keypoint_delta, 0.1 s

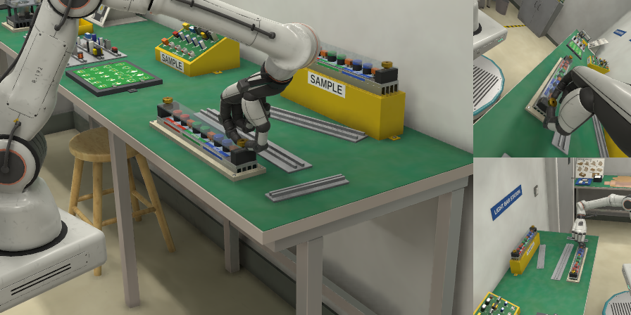R 0 628 1517, 0 100 7, -61 -6 79, 9, tips 24 45 155, 25 88 157, 9 61 105, -14 57 94, -30 55 85. Base. Camera 688, -1 39 92, 100 3 0

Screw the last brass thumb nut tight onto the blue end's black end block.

R500500500503500496497500504t501498500i500496500m500500500r500500500l500500500 B500500500
